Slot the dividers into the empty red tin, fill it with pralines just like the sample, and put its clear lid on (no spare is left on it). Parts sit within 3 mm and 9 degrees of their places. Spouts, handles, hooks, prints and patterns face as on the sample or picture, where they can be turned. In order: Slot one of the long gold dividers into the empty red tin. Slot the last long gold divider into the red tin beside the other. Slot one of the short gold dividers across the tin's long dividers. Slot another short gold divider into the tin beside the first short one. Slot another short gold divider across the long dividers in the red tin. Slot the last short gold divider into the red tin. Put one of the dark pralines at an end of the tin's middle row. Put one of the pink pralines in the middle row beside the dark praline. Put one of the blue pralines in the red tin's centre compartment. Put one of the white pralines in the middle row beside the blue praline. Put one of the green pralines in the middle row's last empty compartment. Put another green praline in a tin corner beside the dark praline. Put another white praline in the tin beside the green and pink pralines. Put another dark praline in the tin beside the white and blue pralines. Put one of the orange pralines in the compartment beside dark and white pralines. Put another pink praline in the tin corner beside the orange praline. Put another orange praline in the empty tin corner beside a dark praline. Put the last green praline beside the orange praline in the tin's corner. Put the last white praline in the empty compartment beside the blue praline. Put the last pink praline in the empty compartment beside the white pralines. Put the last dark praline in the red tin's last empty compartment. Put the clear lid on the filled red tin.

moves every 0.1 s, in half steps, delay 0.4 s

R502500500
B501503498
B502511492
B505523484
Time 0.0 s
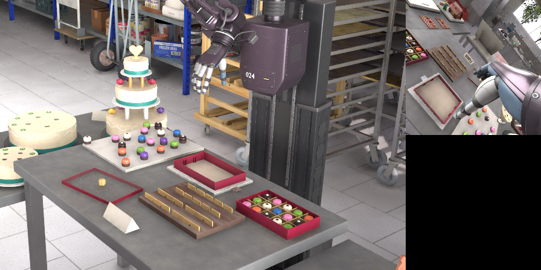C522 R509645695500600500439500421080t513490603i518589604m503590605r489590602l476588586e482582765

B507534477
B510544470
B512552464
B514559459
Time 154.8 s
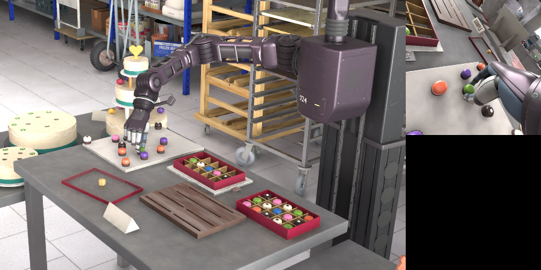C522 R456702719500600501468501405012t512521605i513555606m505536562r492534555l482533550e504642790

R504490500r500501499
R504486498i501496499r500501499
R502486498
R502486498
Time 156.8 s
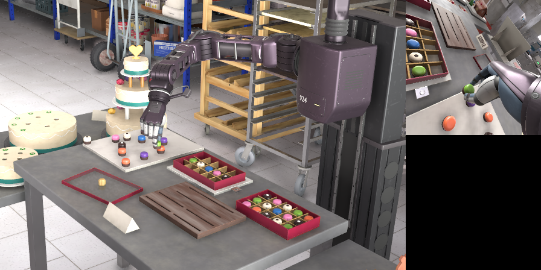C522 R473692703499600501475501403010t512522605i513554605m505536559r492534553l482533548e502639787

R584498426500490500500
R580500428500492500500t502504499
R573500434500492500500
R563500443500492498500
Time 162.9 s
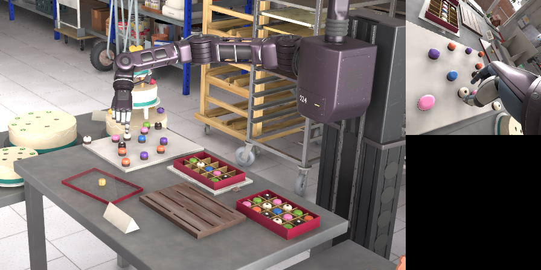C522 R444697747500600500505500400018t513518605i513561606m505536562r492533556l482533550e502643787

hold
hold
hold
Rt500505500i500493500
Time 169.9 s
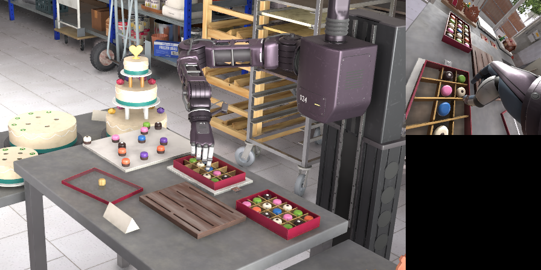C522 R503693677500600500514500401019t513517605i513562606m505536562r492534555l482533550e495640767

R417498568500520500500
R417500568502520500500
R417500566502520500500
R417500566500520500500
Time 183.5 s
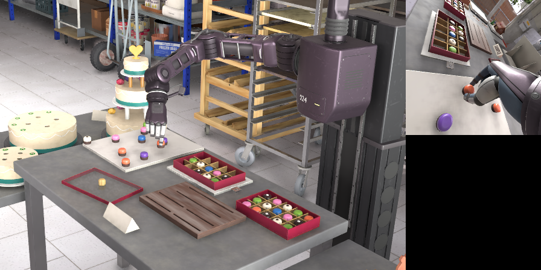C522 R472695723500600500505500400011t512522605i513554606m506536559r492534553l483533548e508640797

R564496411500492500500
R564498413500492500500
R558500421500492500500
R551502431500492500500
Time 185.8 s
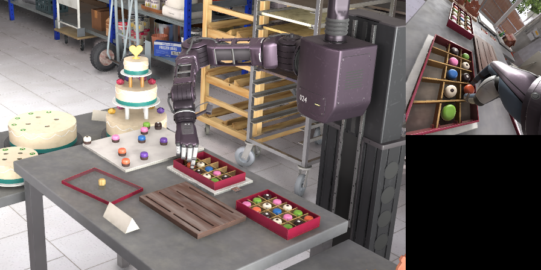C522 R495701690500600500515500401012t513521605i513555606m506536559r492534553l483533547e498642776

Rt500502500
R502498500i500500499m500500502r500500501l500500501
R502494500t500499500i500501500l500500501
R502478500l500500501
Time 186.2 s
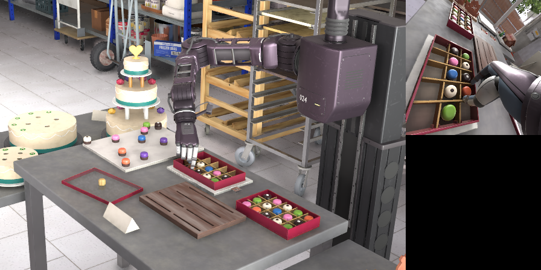C522 R495701690500600500515500401017t513518605i513560606m506536561r492534554l482533548e498642776

R500462502l500500501
R495460512502502500500
R485470529502504500500
R473482553500510500500
R458492578500514500500
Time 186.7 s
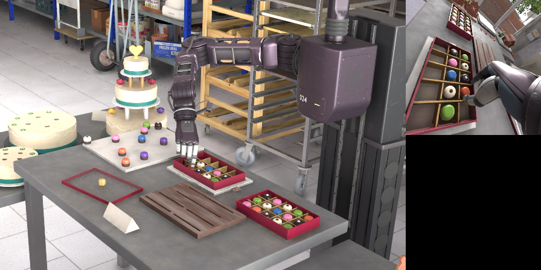C522 R495697690500600500515500401018t512518605i513561606m506536562r492534555l482533549e498641777

R451498597500518500500
R447498603500520500500
R445498603500522500500
R445500601502522500500
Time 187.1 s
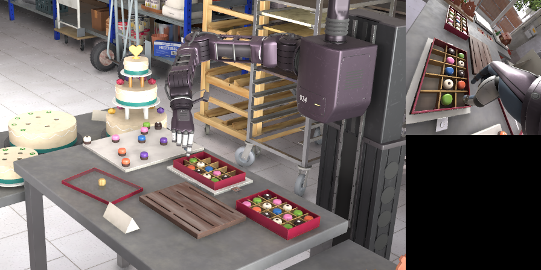C522 R489693700500600500509500400019t512517605i513561606m506536562r492534555l482533550e501639786

R445500603502522500500
R445500603502520500500
R445498603500520502500
R445498601500520502500
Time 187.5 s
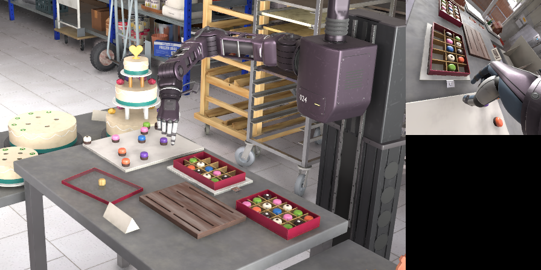C522 R478693721500600500494500400019t512517605i513561606m506536562r492534555l482533550e510638800

R449500593500520500500
R454500582502518500500
R462502570502516500500
R469506560502512500500
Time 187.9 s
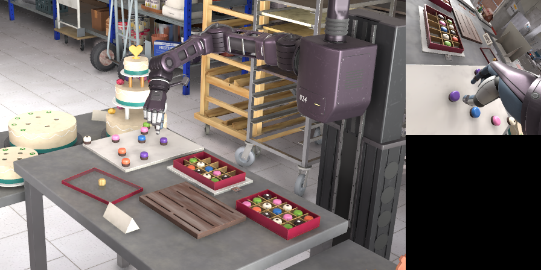C522 R467693742500600500480500402019t512517605i513561606m506536562r492534555l482533550e518637808

R478512545500508500500
R483516529
R493512514
hold
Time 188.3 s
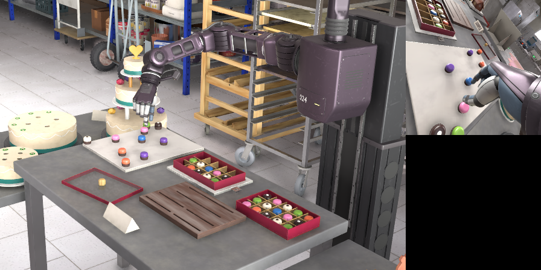C522 R459693757501600500470500405019t512517605i513561606m506536562r492534555l482533550e520637810

hold
hold
R500510500502500502500
R500520502
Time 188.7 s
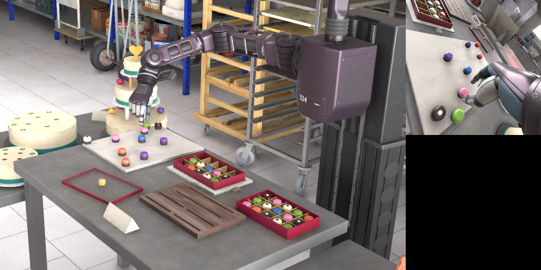C522 R456696761501600500468500405019t512517605i513561606m506536562r492534555l482533550e520637810

R502526500
R502524498
R502520498
R502514498
hold
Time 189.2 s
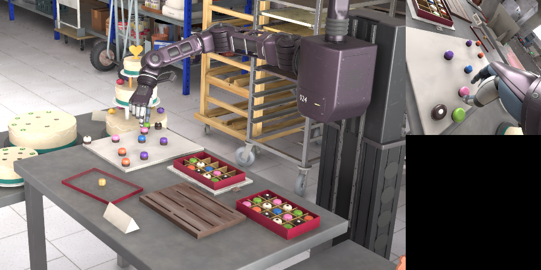C522 R456698761500600501468501405019t512517605i513561606m506536562r492534555l482533550e520638810

hold
hold
Rt500506500i500493500
hold
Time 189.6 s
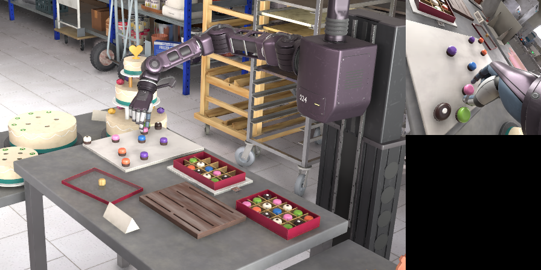C522 R456702761500600501468501405019t512517605i513561606m506536562r492534555l482533550e519639809

Ri500493500
Rt500505500i500494500
Rt500503499i500495499
Rm500500499r499500499l500500499
Rm500500498r499500498l500500498
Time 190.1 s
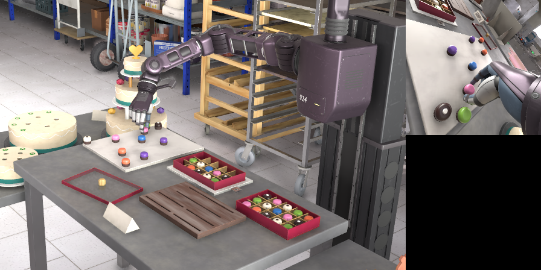C522 R456702761500600501468501405012t513522605i513556606m506536562r492534555l482533550e519639809

R502496500
R502492498m500500498
R502488498
R500486498
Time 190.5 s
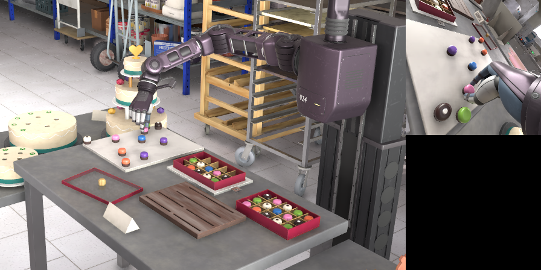C522 R456702761500600501468501405011t512522605i513554606m506536561r492534554l482533549e519639809

R500484498
R502486498
hold
hold
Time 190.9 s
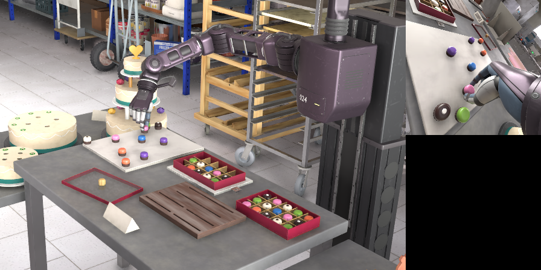C522 R456700761500600501468501405011t512522604i513554606m506536560r491534553l482533548e519638810

hold
R502482498
R502468496
R509464484
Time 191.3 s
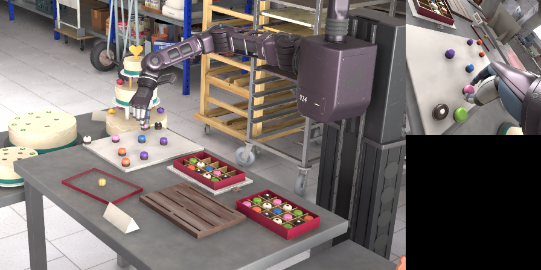C522 R456699761500600501468501405011t512522604i513554606m506536560r491534553l482533548e520638810

R518474467500498500500
R531484442500496500500
R540492420500492500500
R547496405500490500500
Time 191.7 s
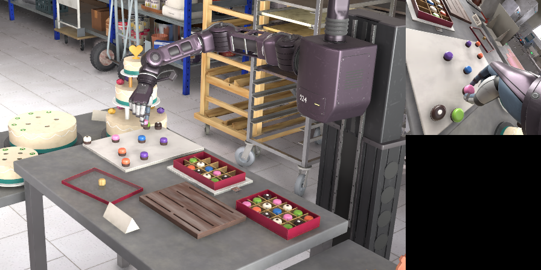C522 R457694760500600501468501405011t512522604i513554606m506536560r491534553l482533548e520637811

R551498401498490500500
R553498397498490500500
R553500399500490500500
R553500397500490500500e464504462
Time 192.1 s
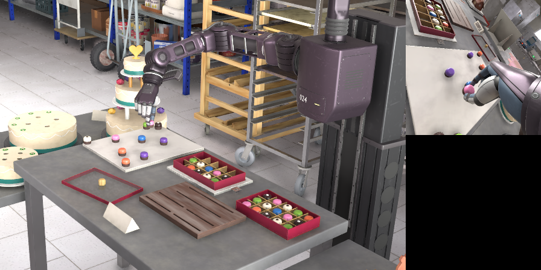C522 R464692746500600501473501404011t512522604i513554606m506536560r491534553l482533548e519637809

R553498399500490500500
R551498403500490498500
R549500407500490498500
R544500418498492500500
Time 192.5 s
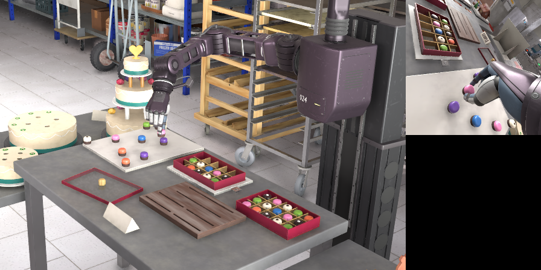C522 R474692726499600501479500402011t512522604i513554606m506536560r491534553l482533548e513639803

R538500428498492500500
R533504440
R526510451500496500500
R518520467e487504473
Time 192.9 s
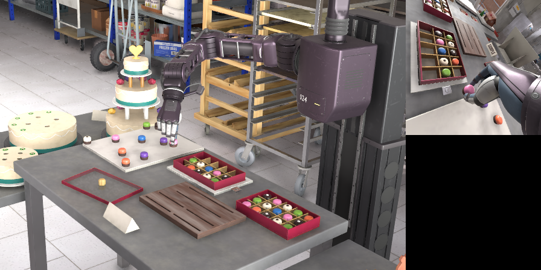C522 R483692708500600501485501401011t512522604i513554606m506536560r491534553l482533548e505641793

R511528481
R506530494
R504526498
R502516500
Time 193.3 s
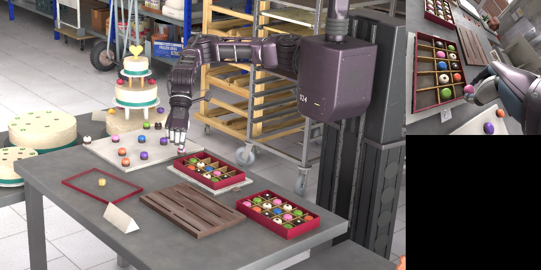C522 R488694698500600500489500401011t512522604i513554606m506536560r491534553l482533548e501642785

hold
hold
hold
Rt500502500i500499500
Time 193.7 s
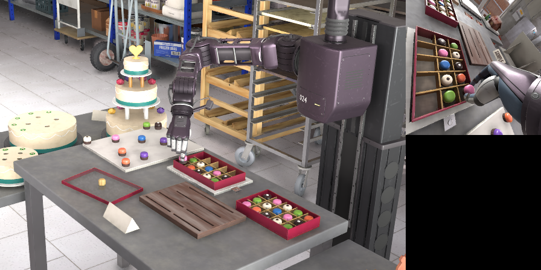C522 R489699697500600500489500401011t512522604i513554606m506536560r491534553l482533548e501644784

Rt499500500i500499500
Rt500498500i500502500
Rt500496500i500504500
Rt501496500
Rt500498500i500505500
Rt500501500m500500502r500500501l500500501
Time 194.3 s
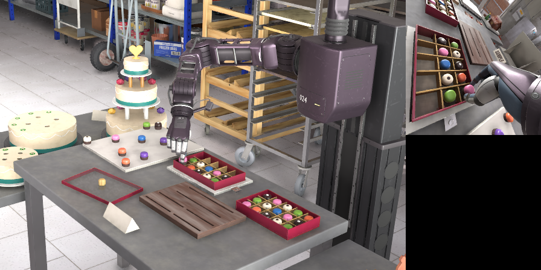C522 R489699697500600500489500401012t512521605i512555606m506536560r491534553l482533548e501644784

Rt500501500i500502499r500500502
Rt500501500
Rl501500501
Ri500499500m499500501
R502498498
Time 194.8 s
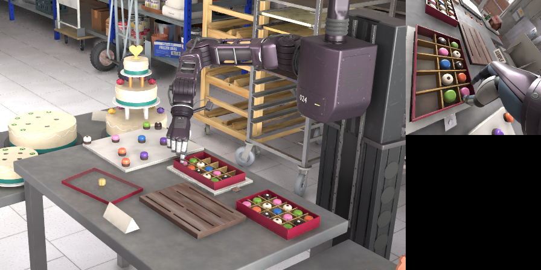C522 R489699697500600500489500401017t512519605i513560605m506536561r491534554l482533549e501644784

R500488498t500499500i500501500
R500472498
R492466498
R476472499
R452482500500502500500
R426490500500504500500
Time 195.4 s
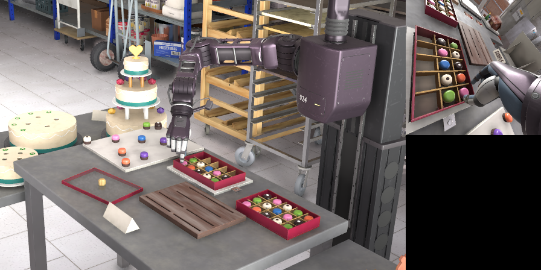C522 R488697697500600500489500401018t512518605i513561605m505536562r491534555l482533550e501643784

R408496501500506500500
R398498499500506502500
R402498499500506502500
R412498500500506502500
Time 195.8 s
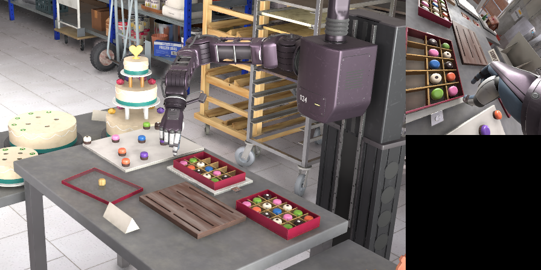C522 R479693697500600500487500401018t512518605i513561605m505536562r491534555l482533550e500642783

R424500500500506502500
R436504499
R450508499500504502500
R464514500
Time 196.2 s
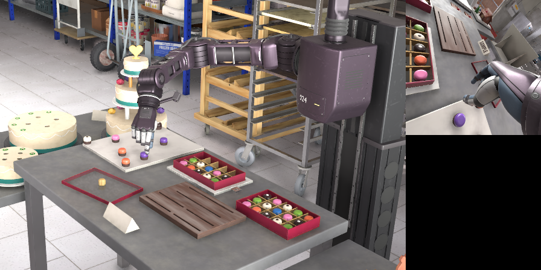C522 R460693697500600500483500401018t512518605i513561605m505536562r491534555l482533550e497643776

R480514501
R494508500
R500502500500500500500
hold
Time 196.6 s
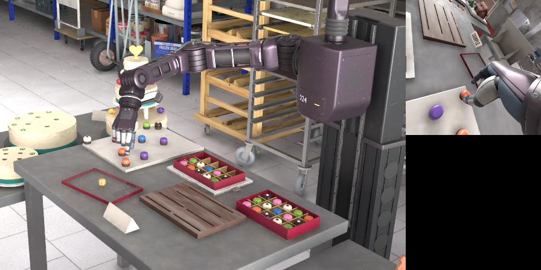C522 R448694697500600500481500402018t512518605i513561605m505536562r491534555l482533550e496645769

hold
R504508500e500494502
R504518500
R502522500
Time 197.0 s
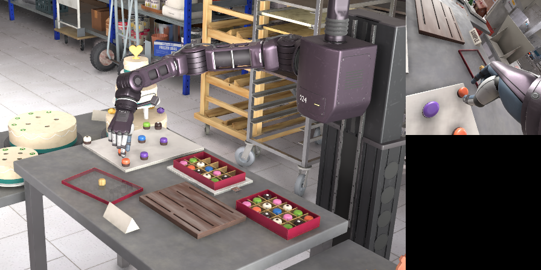C522 R447696697500600500481500402018t512518605i513561605m505536562r491534555l482533550e496646767

R502524500
R502520500
R502514500
hold
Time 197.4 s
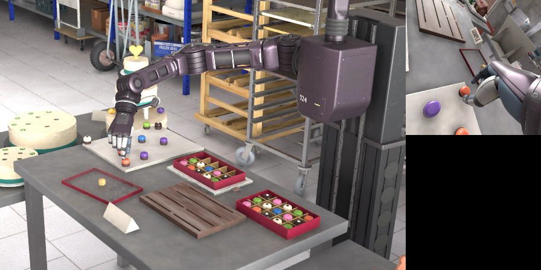C522 R447699697500600500481500402018t512518605i513561605m505536562r491534555l482533550e496646767

hold
hold
Rt500506500i500489500
hold
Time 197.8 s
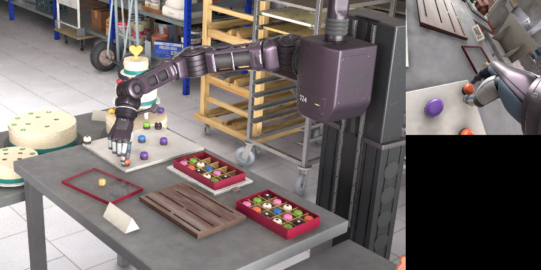C522 R447702698500600500481500402018t512518605i513561605m505536562r491534555l482533550e496648767

Ri500493500
Rt500501500i500499500
Rt500504499i500497499m500500499r500500499
Rm500500498r500500498l500500499
R504498498t501505499i501495499
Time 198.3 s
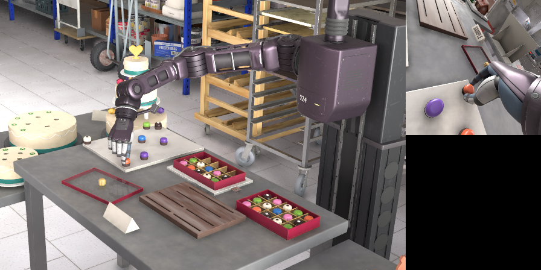C522 R447702698500600500481500402012t512521605i513555606m505536562r491534555l482533550e496648767

R504494498m500500498l500500498
R504490500t500504499r500501499
R502488500i500496499
R502486500
R502484498
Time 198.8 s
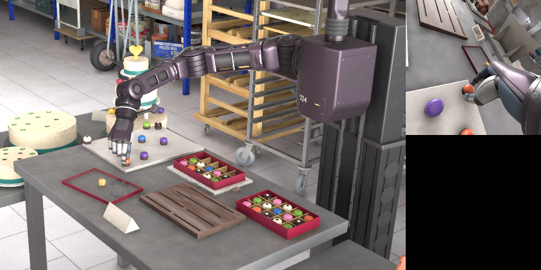C522 R447702697500600500481500402011t513522605i513554606m505536560r491534554l482533548e496648767

R504486500
hold
R502496500
hold
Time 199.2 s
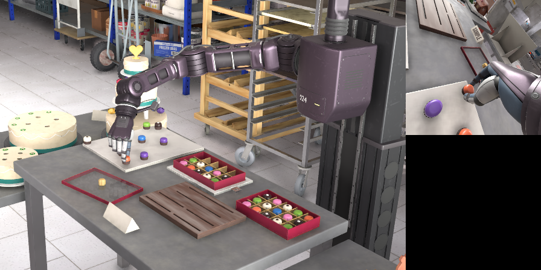C522 R447699697500600500481500402010t512522604i513554606m505536560r491534553l482533548e496647767

hold
R504480498
R508466498
R526464495
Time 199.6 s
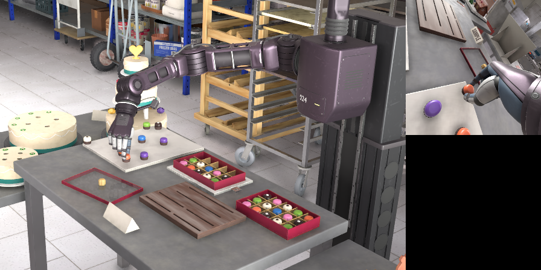C522 R447699698500600500481500402010t512522604i513554606m505536560r491534553l482533548e496646767

R546474492
R573484484500498500500
R597492477
R613498474500496500500
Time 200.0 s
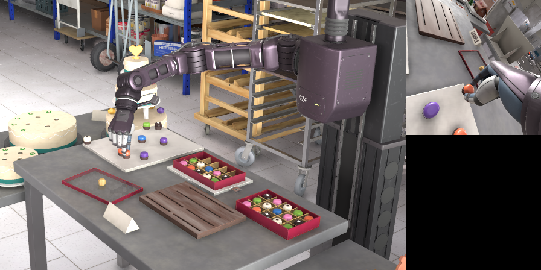C522 R449694697500600500481500402010t512522604i513554606m505536560r491534553l482533548e496644769

R619498472500496500500
R619498474500496498500e503488512
R619498472500496498500e500492502
R619500472500496498500
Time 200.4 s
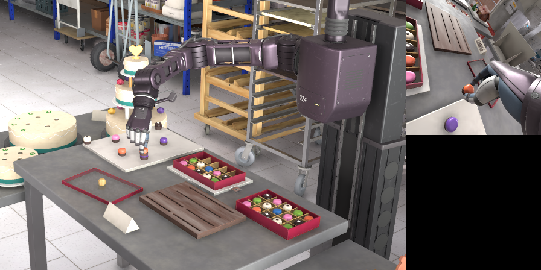C522 R466692693499600500482500402010t512522604i513554606m505536560r491534553l482533548e497642775

R621500472500496500500
R619500472500496500500
R613500474
R603500477500498498500
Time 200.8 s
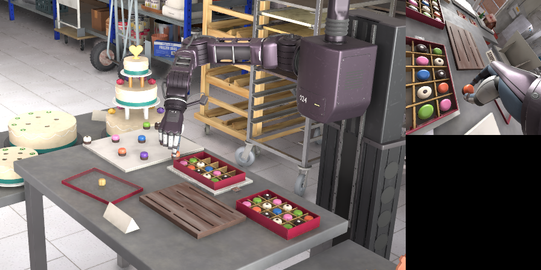C522 R489692688499600500485500401010t512522604i513554606m505536560r491534553l482533548e498641777

R593500479500496498500
R577504482
R563508485
R543518488
